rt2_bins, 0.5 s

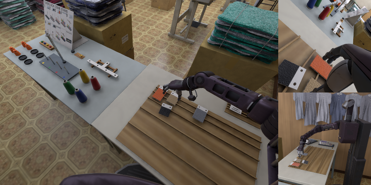R 531 -49 884, -1 0 -100, 32 95 0, 71, tips 13 -3 105, 20 81 106, 5 81 105, -9 34 55, -19 34 49. Base. Head 15 54. Camera 122 17 1437, 56 15 -81, 26 -96 0

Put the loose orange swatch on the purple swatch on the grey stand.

0 154 175 81 127 129 123 28 128 128 128 128 128 128 128 128 128 128 128 128 128 128 128 128 128 128 128 128
